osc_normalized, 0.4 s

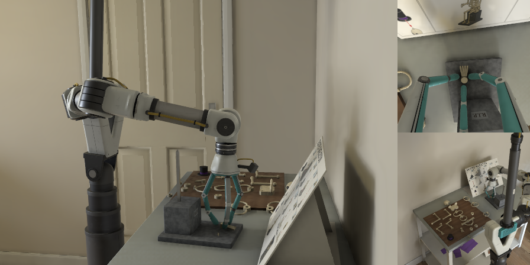R 616 -410 32, -5 -2 -100, -58 -81 5, 27, tips 0 -20 199, 17 11 200, -17 10 199. Camera 897 -1583 485, -28 95 -16, 96 28 -3

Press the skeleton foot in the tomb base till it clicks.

[0.000, -0.006, 0.060, 0.000, 0.000, 0.000, 0.69, 0.000, 0.000, 0.000, 0.000, 0.000, 0.000, 0.000, 0.000, 0.000]
